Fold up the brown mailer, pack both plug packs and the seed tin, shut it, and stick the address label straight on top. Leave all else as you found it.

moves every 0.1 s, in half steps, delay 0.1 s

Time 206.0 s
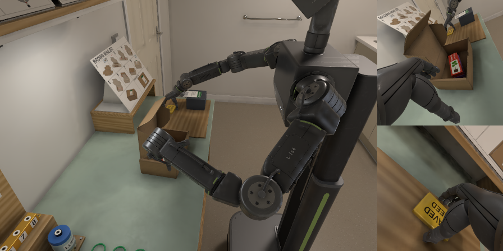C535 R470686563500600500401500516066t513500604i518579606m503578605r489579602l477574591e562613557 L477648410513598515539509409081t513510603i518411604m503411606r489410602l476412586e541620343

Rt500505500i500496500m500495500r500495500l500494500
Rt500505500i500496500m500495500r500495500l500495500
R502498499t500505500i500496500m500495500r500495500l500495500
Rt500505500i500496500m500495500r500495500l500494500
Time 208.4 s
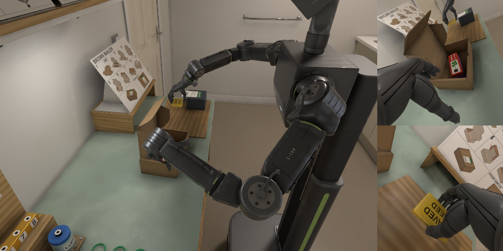C535 R486659531500600500400500497050t513508604i518572605m503571605r489569602l477567592e575602567 L477648410513598515539509409081t513510603i518411604m503411606r489410602l476412586e541620343

R558494386499480498500e491502496
R555494383498482501500
R545496382498482501500
R531498378499486498500
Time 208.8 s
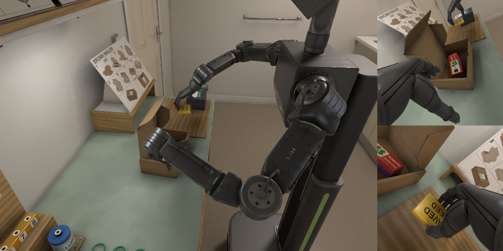C535 R495658511499600501401499486050t513508604i518572605m503571605r489569602l477567592e573603566 L477648410513598515539509409081t513510603i518411604m503411606r489410602l476412586e541620343

R511500378499490498500
R494500376
R481502378
R477502378e414534422
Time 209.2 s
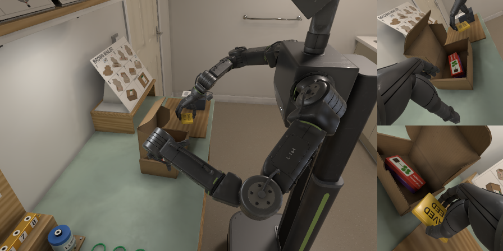C535 R495659489500600500402500481050t513508604i518572605m503571605r489569602l477567592e560610557 L477649410513598515539509409081t513510603i518411604m503411606r489410602l476412586e541620343

R475502379e417528415
R471502381e421524409
R458508391t499519498e428520405
R439516406
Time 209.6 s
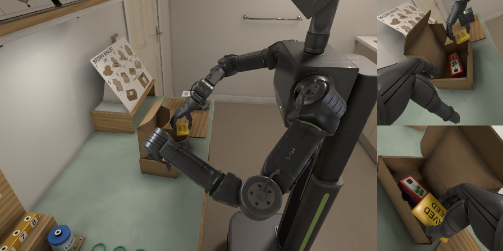C535 R489660468501600500402501481050t513508604i518572605m503571605r489569602l477567592e546615541 L477649410513598515539509409081t513510603i518411604m503411606r489410602l476412586e541620343

R422532429
R415546453
R435560476
R464566492
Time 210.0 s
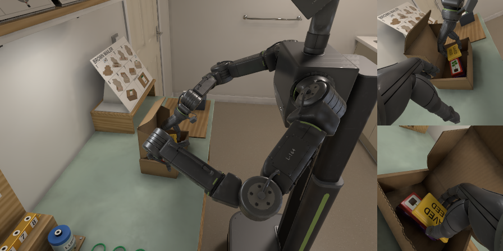C535 R475667458501600501402501481050t512508605i518571605m503570605r489569602l477567592e538618527 L477649409513598515539509409081t513510603i518411604m503411606r489410602l476412586e541620343

R487560500
R498546505
R500526504
R502512504
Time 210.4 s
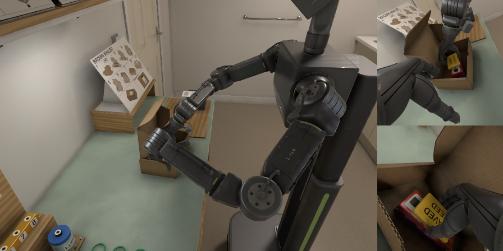C535 R473676457500600500402500481050t512508605i518571605m503570605r489569602l477567592e539622524 L477648410513598515539509409081t513510603i518411604m503411606r489410602l476412586e542620343

hold
hold
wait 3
R502498504
R500498504
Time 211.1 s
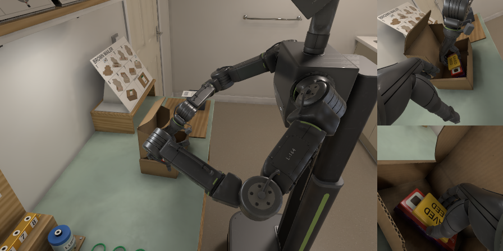C535 R473677458500600500402500481050t512508605i518571605m503570605r489569602l477567592e540622524 L477649410513598515539509409081t513510603i518411604m503411606r489410602l476412586e541620343

hold
hold
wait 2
Le500518513
Rt501519498i499491500r501497499 Le503536526
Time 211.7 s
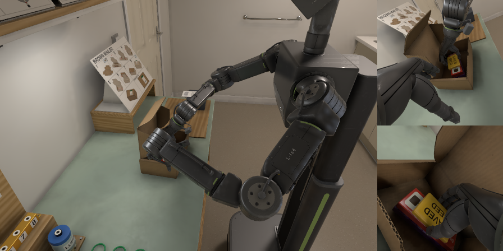C535 R473677458500600500402500481050t512508605i518571605m503570605r489569602l477567592e540622524 L477648409513598515539509409081t513510603i518411604m503411606r489410602l476412586e542621344

Le504548537
Le504546537
hold
hold
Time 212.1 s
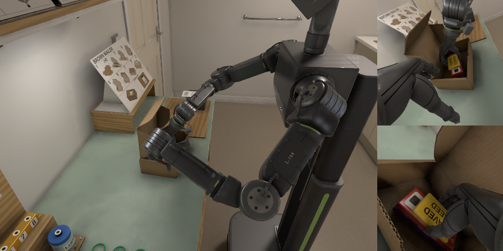C535 R473677458500600500402500481050t513508605i517572605m503570605r490569602l477567592e540622524 L477648410513598515539509409081t513510603i518411604m503411606r489410602l476412586e542627348

hold
hold
Rt500513499i500493500m500496500r500498500 L486504503509488495500
Rt500503500i500498500m500499500r500499500 L469508506515476490500e491494505
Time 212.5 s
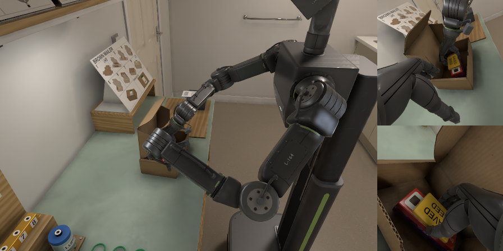C535 R473677458500600500402500481050t513508605i517572605m503571605r490569602l477567592e540622524 L477649410513598515540509409081t513510603i518411604m503411606r489410602l476412586e542629349

R503500501t500499500i500501500m500501500r500501500l500501500 L457512505522470486500e490490503
R503492501t500499500i500502500m500501500r500502500l500502500 L455512504524466485500e489488501
R504454500t500499500i500502500m500502500r500503500l500503500e491476509 L455512504524466485500
R510414501499498503500t500498500i500503500m500503500r500503500l500503500e487460523 L455512506524466485500
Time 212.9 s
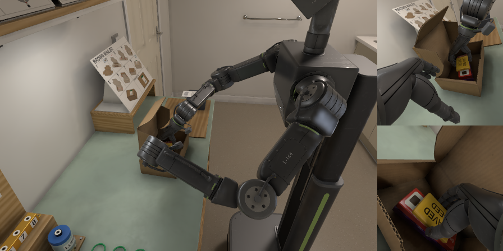C535 R473676458500600500402500481054t513506605i517574605m503572605r490570602l477569592e539621525 L470651411517594530557516419081t513510603i518411604m503411606r489410602l476412586e541627350

R538398507496492514500t500493500i500506500m500507500r500508500l500506500 L455512506524466485500
R565404515493482524500t500492500i500507500m500508500r500509500l500509498 L456512508524464485500
R581410519490476533500i500504500 L456512508524464485500
R581412519490474533500l500505498 L458512507522464486500
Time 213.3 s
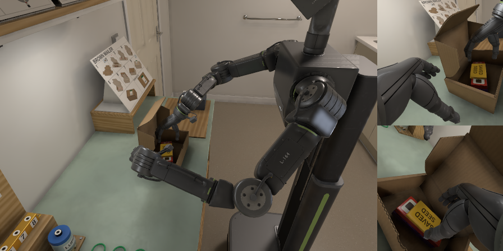C535 R479659459490599497404490475068t513499605i517580606m503579606r490579602l477577591e543616536 L461653412518586547574520435081t513510603i518411604m503411606r489410602l476412586e540630354

R565402515493478524500 L458514507522466486500
R544388510494482515500e513450545 L457514505524466485500
R525378504498484508500l500502499e496436530 L455514506524466485500
R514374501497486504500e488430520 L455514506524464485500
